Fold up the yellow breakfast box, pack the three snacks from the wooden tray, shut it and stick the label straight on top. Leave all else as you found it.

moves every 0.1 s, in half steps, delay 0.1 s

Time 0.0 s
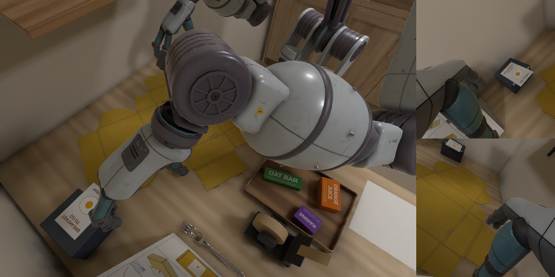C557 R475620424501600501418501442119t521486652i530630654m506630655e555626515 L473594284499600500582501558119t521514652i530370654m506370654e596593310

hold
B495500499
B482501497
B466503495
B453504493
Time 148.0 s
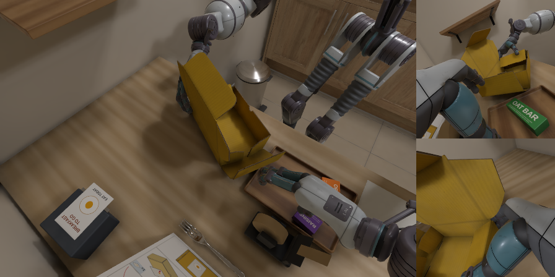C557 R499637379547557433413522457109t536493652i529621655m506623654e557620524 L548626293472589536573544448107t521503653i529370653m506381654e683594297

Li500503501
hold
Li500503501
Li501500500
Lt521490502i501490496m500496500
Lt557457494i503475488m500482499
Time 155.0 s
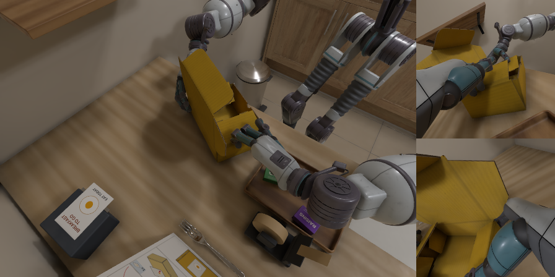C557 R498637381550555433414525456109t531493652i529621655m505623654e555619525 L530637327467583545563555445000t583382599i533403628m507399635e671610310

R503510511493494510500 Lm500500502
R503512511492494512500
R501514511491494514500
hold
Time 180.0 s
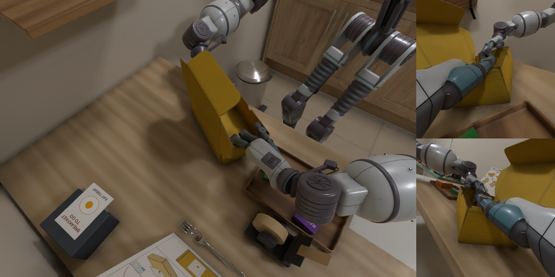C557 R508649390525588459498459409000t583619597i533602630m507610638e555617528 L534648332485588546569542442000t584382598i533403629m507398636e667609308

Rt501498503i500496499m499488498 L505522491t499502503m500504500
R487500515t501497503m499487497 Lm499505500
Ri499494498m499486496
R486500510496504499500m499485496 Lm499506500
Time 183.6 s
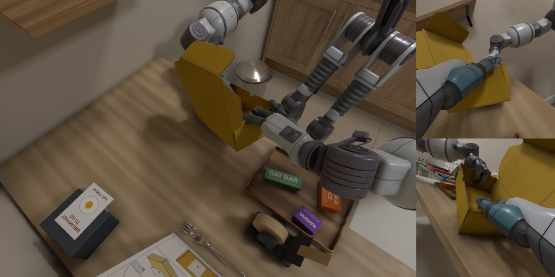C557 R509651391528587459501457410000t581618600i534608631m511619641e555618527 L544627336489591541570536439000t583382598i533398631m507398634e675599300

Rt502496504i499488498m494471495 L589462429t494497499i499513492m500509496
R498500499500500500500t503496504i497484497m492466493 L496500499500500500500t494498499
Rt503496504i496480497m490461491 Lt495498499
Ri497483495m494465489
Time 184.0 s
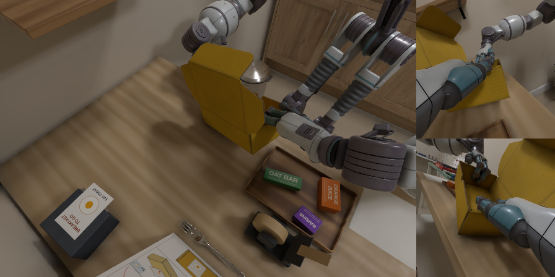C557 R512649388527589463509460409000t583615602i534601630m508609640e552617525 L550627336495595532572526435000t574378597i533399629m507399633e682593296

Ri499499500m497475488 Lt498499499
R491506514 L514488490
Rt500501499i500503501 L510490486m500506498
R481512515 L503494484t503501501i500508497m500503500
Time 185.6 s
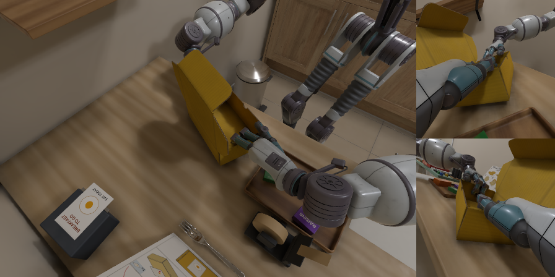C557 R503650387526588461500460408000t582619597i533600629m507601637e551617522 L534643329482587546572543445000t583382599i533396631m507390638e669607306

Rt500499502m499490495 L506512479i499514493m499513497
R483500514495508496500m499490495 L506504481507494504500t500500499
Rt500499501m499490495 Li499514493m498514497
Rm499490495
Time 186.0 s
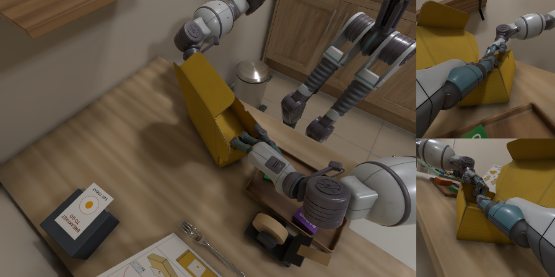C557 R503650387526589463501461408000t583618598i533600629m507603637e550617522 L534646328480586547573545448000t583382598i533399630m507392638e670609308

Rt501499501 Lm498513497
Rm499490495 Li500512494
Lt500500501m499513496
R486498512i500500501
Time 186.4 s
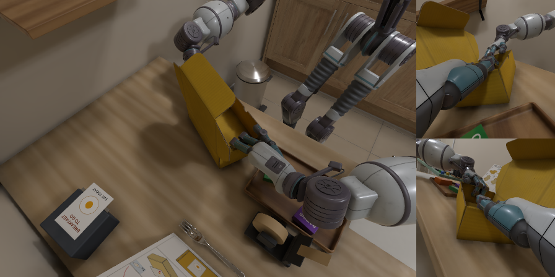C557 R503650387526589463501461408000t583618598i533600629m507605637e549617522 L534646328480586547573545448000t584382598i533400629m507394637e670609309

R487498509m498489496 L507502485
R490498505 L503504490
R494496498 L501504498
R497494491 L496500507i500508496
R500494485 L494498513i500505497m500508499e504502501
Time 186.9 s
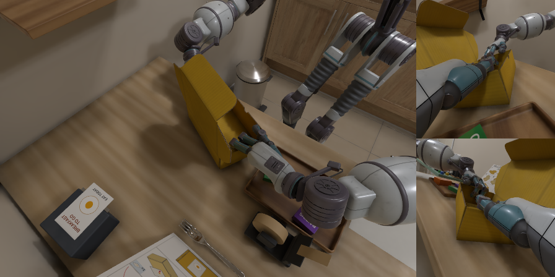C557 R503650386526589463501461408000t583617599i533600630m507603637e550617521 L533647329479586547573545449000t583382599i533405627m506399636e670609309

R502494486m499494497 L493496515i500501499m500504500e502502501
R505496491m500498498 L497496510i500499500m500500501
Rt500500499m500501500 L498498506i500495503m500497501
Rm501507503 Li500492504m501492502
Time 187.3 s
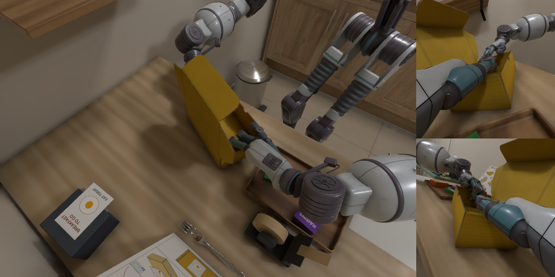C557 R503648383526588460498459409000t583617599i533600630m505595634e550618520 L532646332479585548573546450000t583382599i533409625m506405635e670610309

Rt500501499m501508503 Li500493504m501492502
Rm501507503 Lm501494501
Li500498501m500497500
R502500501 L502500501i500499500
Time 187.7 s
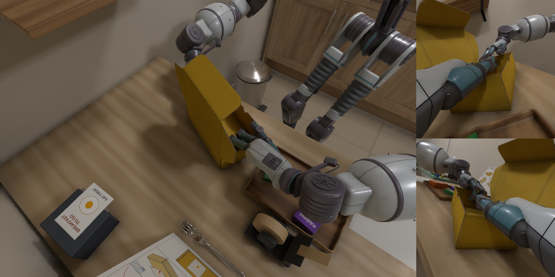C557 R504648383526588459497459409000t584618598i533600630m506604637e551618520 L532646332478585548573547451000t583382599i533401630m507396637e670610310

R504500501 L502498499
hold
L500500500
hold
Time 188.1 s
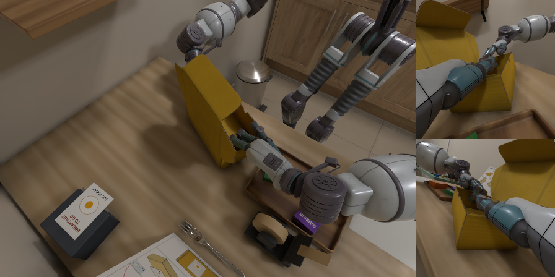C557 R504648383526587459497459409000t583618598i533600630m507605638e551618520 L532646332478585548573547451000t583382599i533400630m507395637e670610310

R500500500
R501492498499498504500 L496494499495500503500
R499478498495494517500 L487482500483500507500
R497462497491492522500 L483466501478502510500
R499450498493494515500 L487450502
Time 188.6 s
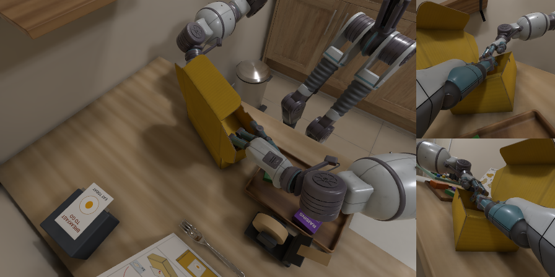C557 R504646383523588458501457410000t583618598i533600630m507605638e551618521 L531645331476587544572546448000t583382599i533400630m507395637e670609309

R500442500 L496442499
R496440507 L505442489
R486448525500500500500 L515448473
R474460551 L526460449499500502500
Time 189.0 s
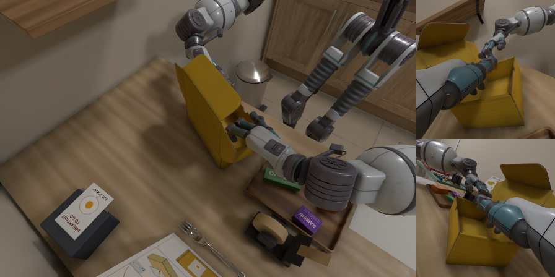C557 R503635383518588456506455411000t583618598i533600630m507605638e548616522 L530634331474588539571545445000t583382599i533400630m507395637e670605305

R463474572500502500500 L539472428499498502500
R458486590500508500500 L547486414500496500500
R458492590502512501500 L553492408501492498500e550466480
R469494574502516501500 L558494407499484498500
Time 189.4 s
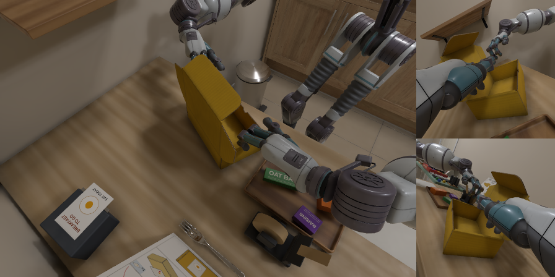C557 R496629397516588456504455411000t583618598i533600630m507605638e548610532 L537627317473588538571545446000t583382599i533400630m507395637e677600301

R479494556504520501500 L549492421497482497500
R485496550504522501500 L528498456498488499500
R485494543504520501500
R490500526 L499502502
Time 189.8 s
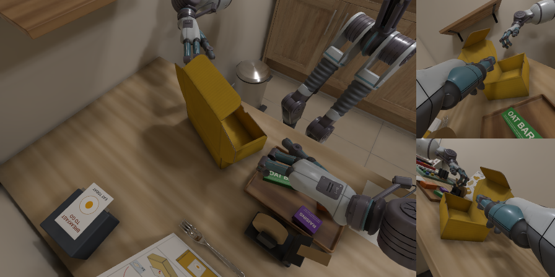C557 R490627410510589456492456410000t583618598i533600630m507605638e553606544 L546626302470589535576544453000t583382599i533400630m507395637e687595298

hold
hold
hold
L500500500
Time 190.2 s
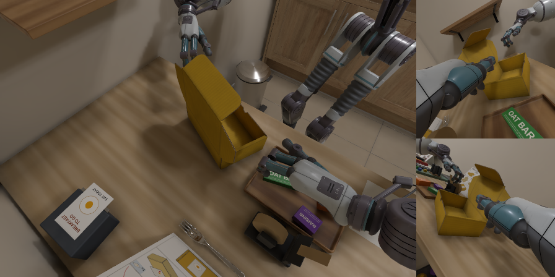C557 R489627413508590456488457410000t583618598i533600630m507605638e554604548 L546626302470589535577544453000t583382599i533400630m507395637e688595299

hold
Lt506507504i500498505m500499501
Lt514537524i499490517m500495505
Lt499575546i498479523m500489511
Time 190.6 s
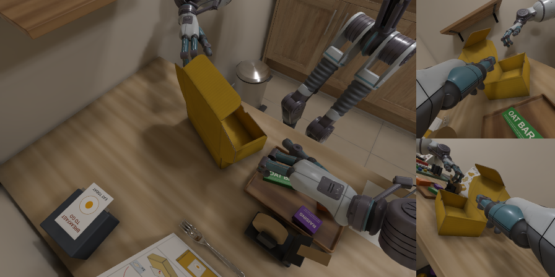C557 R489627413507590456488457410000t583618598i533600630m507605638e554604548 L546626302470589535577544453000t585384600i533399631m507395638e687595299

Lt458602548i497476515m499482514
Lt432591529m499483510
Li499495500
Lt473527497i500499500m500495502
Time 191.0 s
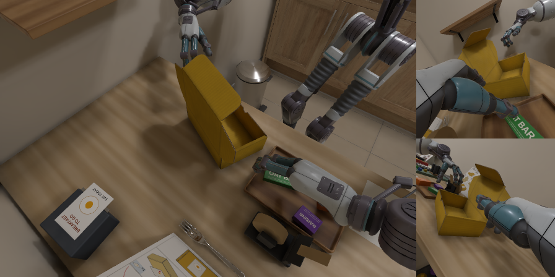C557 R489627413508590456488457410000t583618598i533600630m507605638e554604548 L546626302470589534576544453094t555487655i530371654m506375653e687595299

Lt487511497
Lt492505498
hold
Rt506493505i499502505
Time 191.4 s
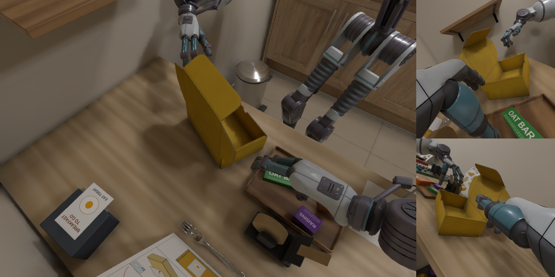C557 R489627413507590456488457410000t583618598i533600630m507605638e554604548 L546626302470589535576544453119t523513652i530370653m506370655e687595299

Rt515462525i498510517m500505505
Rt499424546i497521522m500510510
Rt457398548i498524515m499517513
Rt429409528i498516505m499516510
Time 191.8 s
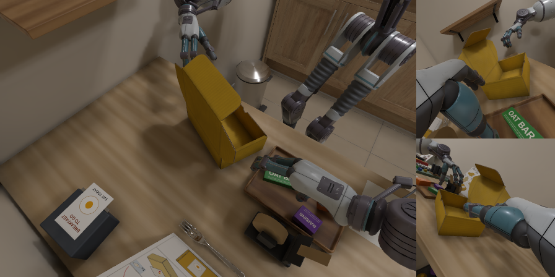C557 R489627413507590456488457410012t596580625i531614649m507611644e554604548 L546626302470589535577544453119t522514652i530370653m506370655e687595299

Rt446446508i499505500
Rt476473496m500507502
Rt488490497
hold
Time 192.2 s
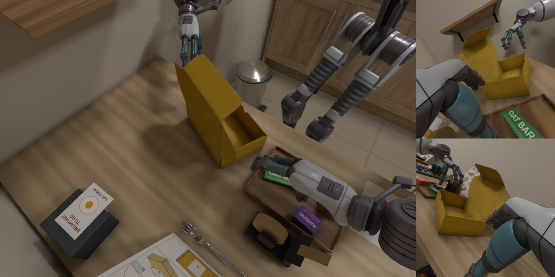C557 R489627413508590456488457410117t530491654i530628654m506628654e554604548 L546626302470589535577544453119t522514652i530370653m506370655e687595299

hold
hold
hold
hold
R538492478t499506501i500498500m500497500 L489496495514486496500t500495502i500505501m500502500
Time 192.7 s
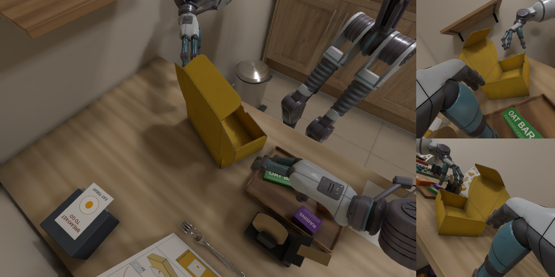C557 R489627413508590456488457410119t522487652i530628654m506630654e554604547 L546626302470589535577544453119t522514652i530370653m506370655e687595299

R577484459502500501500t499509501i500495500m500494500 L480490492528472492500t500491502i500509501m500505500
R602480446510500507500t500511501i500493500m500491500 L474488488536466490500t500489501i500510501m500508500
R603478444521500515500t500511500i500495498m500490500 L474486488536466492500t500490500i500510500m500510500
R604478442529498521500t500511500m500489500e477516459 L474488488534464492500t500490500i500510500m500511500
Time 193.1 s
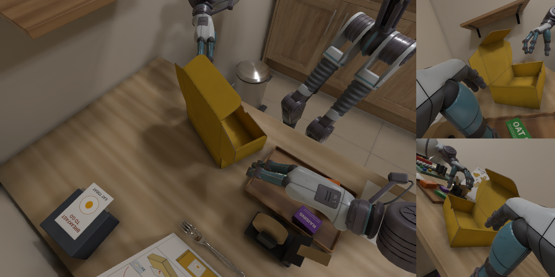C557 R504624405504592461489462408103t522498653i529618656m506622654e555605548 L542624301468583546586546477104t522503654i530381655m506377655e687596300

R598478438532498525500t500510500i500495499m500489500e472532429 L474488490534464492500t500490500i500510500m500511500
R584482425534498525500t500510500i500493500m500489500e462544392 L476490490534464492500t500490500i500510500m500511500e513500504
R565486409535500523500t500511500i500490500m500490500e452546356 L476490490536466492500t500490500i500510500m500510500e512496502
R545494394535500523500t500503500i500490500m500490500e446540329 L476490489536464492500t500491500i500504500m500510500
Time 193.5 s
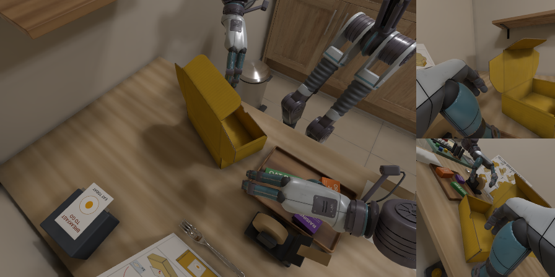C557 R522621392488598483495483402078t521511653i529610654m506608654e550611534 L536621299460572556590542510077t522490654i530395655m506391655e689598301

R524500388531500522500t500503500i500494500m500495500 L474492488534464492500t500498500i500504500m500505500
R495506394521498515500t500502500i500494500m500496500 L476492490534464492500t500498500i500503500m500505500
R470518405t500501500i500499500m500500501 L473492492533466493500t500501500i500501500m500501500
R453544429t500506500i500496500m500498500 L469492491531468495500t500495499i500503499m500502499
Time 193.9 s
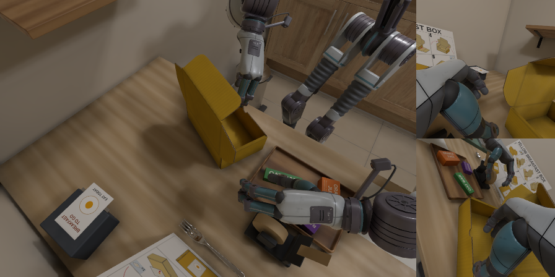C557 R525621371476597502496501400065t522515653i529601654m506600654e540617500 L531618297450560562586529542065t522485654i530400655m506399655e691595300

R448572453t500501500i501498500m500499500 L464490489527472494500t500499500i500501500m500501500
R454594473t500503500i500496500m500498500 L457492485523474492500t500498500i500503500m500502500
R469600486t500499500i501500500m500499500 L451494483518478495500t500501500i500499500m500501500
R485576495t500499500i500501500 L437498479511488497500i500499500e445502489
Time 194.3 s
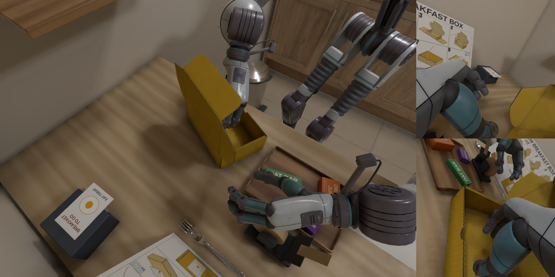C557 R516636361476597502497502400060t522518653i530598654m506599655e539618492 L522616294440550562577515562061t522483653i530402655m506401655e688592297

R494544500i500501500 L427500480
R497524503 L423500493
R499524504 L429506514
R499520502 L435506534
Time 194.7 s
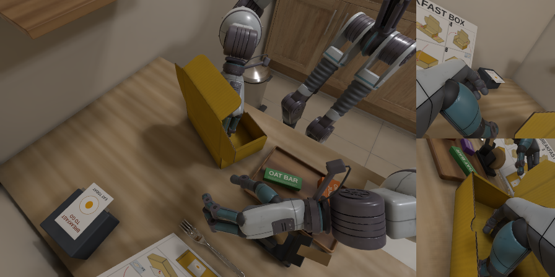C557 R515645361476597501497500400062t521517653i530599654m506599655e543620494 L508616292439548563576512564062t522483653i530401655m506401654e675594296

R499526504 L445506544
L465506533
Ri501501501 L486504512500498500500
Rt501499500
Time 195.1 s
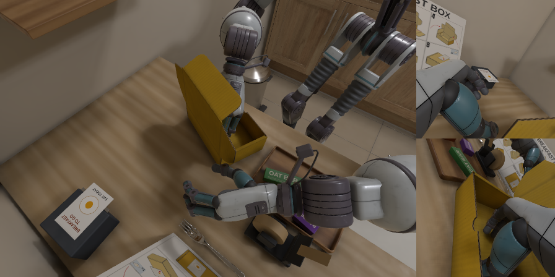C557 R515645361476597500497499400061t521517653i529599654m506599655e544620494 L498617299439548562575513565062t522484653i530401655m506401654e665598298

Ri502501501
L497500497
R497526503i502502501
Ri502502501 L495500496
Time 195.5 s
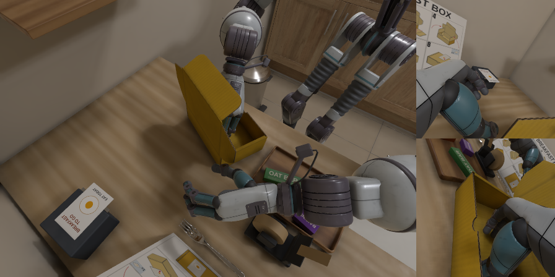C557 R515645361476597499497498400062t521517653i529598654m506599655e544620495 L498617299438548562575513565062t522484653i530401655m506401654e665598299

R497526503504500499500 L495502496
Ri502503501 L495502496
hold
Ri502503501
Rt501499501 L497502497
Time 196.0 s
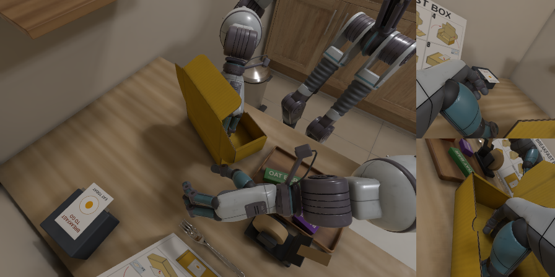C557 R515645361476597499496498400062t521517653i529598655m506599655e544620495 L498617299438548562575513565062t522484653i530401655m506401654e664598299

Ri502504501 L503502503
Rt502499501 L515502519
Ri502504500 L532502533
L548500540
Rt501499500i502505500 L557498540
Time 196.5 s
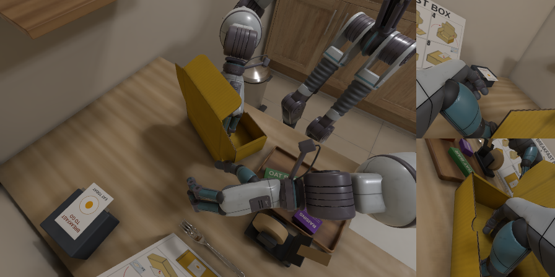C557 R515645361476597499496498400061t521517654i530598655m506599655e544620494 L502617302438548562575513565062t522483653i530401655m506401654e668599299

L553498539
L540496540501504498500e543490496
L524492539504512495500e519472479
Rt501498500 L507488540505520489500t500505500
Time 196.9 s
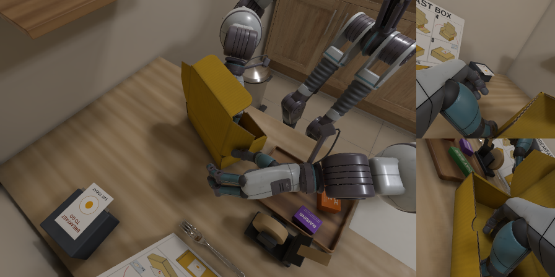C557 R515645361476597500496499400061t521517654i530599654m506599655e543620494 L513616311438549562575513565058t521480653i530401655m506401654e680599300

Ri502505501 L485486543509526486500
L469486547509530484500t502507501
L456486549509530484500t502506501
Rt501498500 L448490547507526485500t503504500
